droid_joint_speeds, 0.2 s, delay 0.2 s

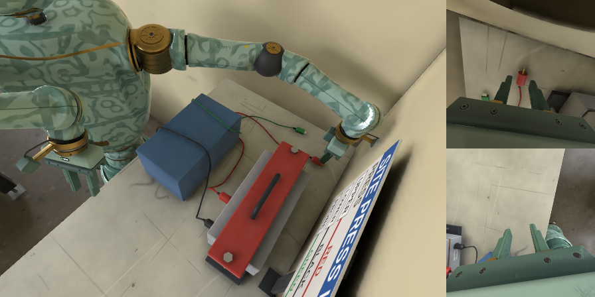R joints 124 -1 -99 104 -117 104 -86, 392 51 196, 33 -12 -94, -40 -92 -2, 38. L joints 86 84 -91 45 130 -103 39, 316 743 58, -7 -5 -100, 72 -70 -1, 36. Torso joints 322. Base. Camera 676 314 742, -53 12 -84, 16 99 3

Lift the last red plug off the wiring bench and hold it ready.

[0.00, 0.00, 0.00, 0.01, 0.00, 0.00, 0.00, 0.65, -0.25, -0.09, -0.06, -0.09, 0.07, 0.31, -0.13, 0.68, 0.000, 0.000, 0.000, 0.00]
